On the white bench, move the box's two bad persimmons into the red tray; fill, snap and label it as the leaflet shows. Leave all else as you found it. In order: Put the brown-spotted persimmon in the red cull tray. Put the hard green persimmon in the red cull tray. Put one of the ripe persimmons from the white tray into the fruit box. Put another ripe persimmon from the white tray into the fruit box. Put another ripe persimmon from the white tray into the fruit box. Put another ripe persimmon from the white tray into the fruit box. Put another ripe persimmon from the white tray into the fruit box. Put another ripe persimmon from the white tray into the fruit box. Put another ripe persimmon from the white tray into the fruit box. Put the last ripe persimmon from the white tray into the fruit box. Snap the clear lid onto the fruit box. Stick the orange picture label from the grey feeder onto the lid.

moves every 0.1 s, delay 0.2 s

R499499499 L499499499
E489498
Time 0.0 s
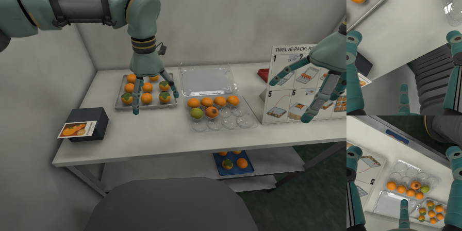C547 R582563325500600500400500496142t500418647i571541647m429541647e616495263 L480579346500600500600500505142t500582647i571459647m429459647e418516312 E497547

R499498499 E464495
E432490
E406486
E399485
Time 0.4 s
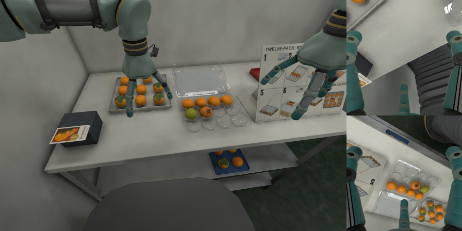C547 R575563332499600500401499488142t500418647i571541647m429541647e613495272 L471579345500600500599500512142t500582647i571459647m429459647e412516305 E493546

E414487
E446492
hold
hold
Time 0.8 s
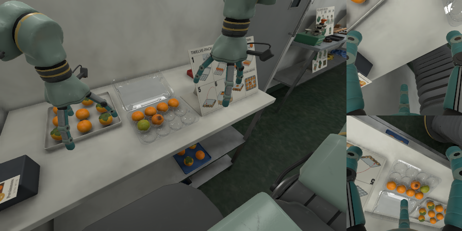C543 R531564353500600500413499450142t500418647i571541647m429541647e588496313 L429580325500600500587500550142t500582647i571459647m429459647e390517266 E470543

hold
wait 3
L500498498
R500495498e498496502 L500495498e500497501
R500489498e498490502 L500489498e500491501
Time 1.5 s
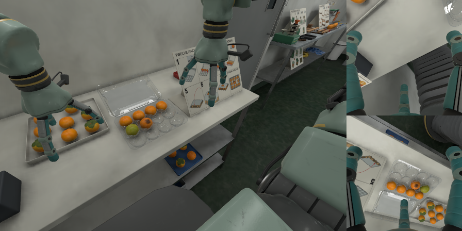C543 R524564355500600500416499446142t500418647i571541647m429541647e584496318 L424580321500600500584500554142t500582647i571459647m429459647e389517260 E467542

R500481498e498482502 L500481498e500483501
R500474498e497476502 L500474498e501477501
R500468498e496472500 L500468498e502473501
R500467498e496472500 L500468499e502473501
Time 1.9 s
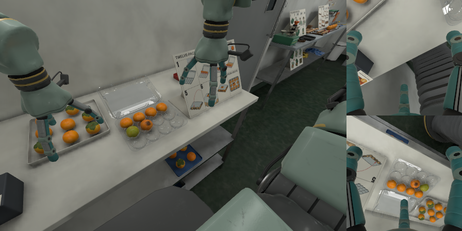C543 R524564354500600500416499446142t500418647i571541647m429541647e584497317 L424580321500600500584500554142t500582647i571459647m429459647e389518260 E467542

R500470498e497474501 L500470499e502474501
R499474499e497476503 L500474499e501477502
R499475499e497476503 L499475499e500477502
R499475499e497475503 L499475498e500477502
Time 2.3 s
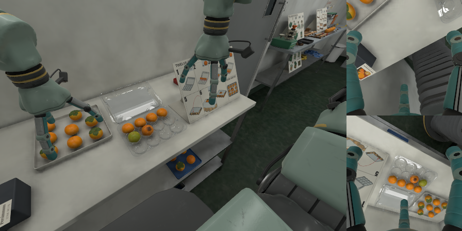C543 R524562354500600500416500446142t500418647i571541647m429541647e584497317 L424578321500600500584500554142t500582647i571459647m429459647e389517260 E467542

R500473498e498474502 L499474498e500476501
R500472498e498474502 L500473498e500475501
R500472498e498474502 L500472498e501475502
R500473498e497474502 L500473498e501475502
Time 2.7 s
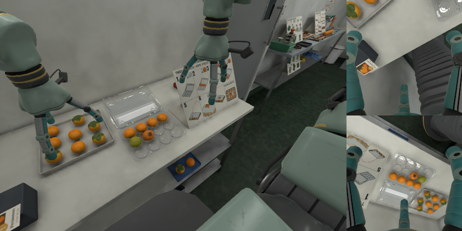C543 R524563355500600500416500446142t500418647i571541647m429541647e584496317 L424578321500600500584500554142t500582647i571459647m429459647e389516259 E467542

R500474498e497475503 L500474498e501476502
R500474498e497475503 L500475499e500477502
R500477498e498476504 L500478499e500478503
R500483498e498481505 L500484498e499483503
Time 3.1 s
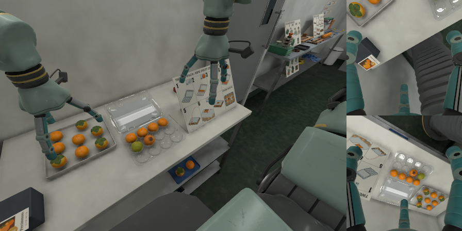C543 R524562355500600500416500446142t500418647i571541647m429541647e584497317 L424578321500600500584500554142t500582647i571459647m429459647e389517259 E467542

L500491498
hold
hold
hold
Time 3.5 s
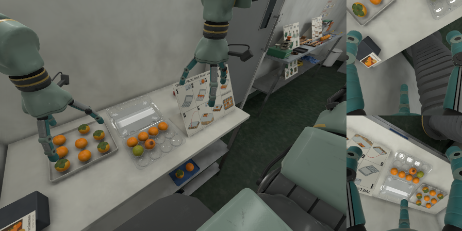C543 R524565354500600500416499446142t500418647i571541647m429541647e584497318 L424580321500600500584500554142t500582647i571459647m429459647e388518260 E467542

hold
hold
hold
hold
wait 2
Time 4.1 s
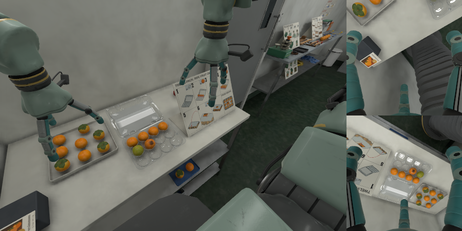C543 R524564354500600500416499446142t500418647i571541647m429541647e584496317 L424580321500600500584500554142t500582647i571459647m429459647e389517260 E467542

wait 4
Rt500501500i499500500m501500500 L498500498t500499500i499501500m501500500
R499496498t500509500i492496500m508496500 L493506501500497500500t500491500i492505500m508505500
R499494498t500512500i490494500m510494500 L486513504500495500500t500488500i490506500m510506500
R499494498t500511500i491494500m509494500 L477522508500491500500t500489500i490506500m510506500
Rt500508499i491495499m509495499 L469529510501489500500t500492500i491505500m509505500
Rt500506500i491495500m509495500 L464535513501486500500t500494500i490505500m510506500
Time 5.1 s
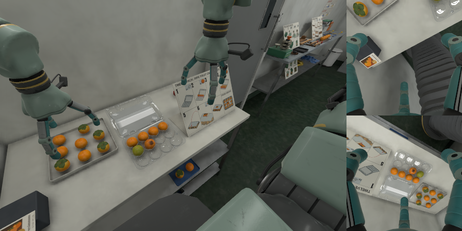C543 R524563354500600500416500446128t500428647i562536647m438536647e584496317 L422583322500600500582500557128t500572647i563464647m437464647e388519260 E467542

Rt500505500i491495500m509495500 L461538514501485500500t500495500i490505500m510506500
Rt500506500i490494500m510494500 L460539514500484500500t500495500i490505500m510505500
Rt500507500i490494500m510494500 L459539514500484500500t500493500i490506500m510506500
Rt500508500i490494500m510494500 L459539515500484501500t500492500i490506500m510506500
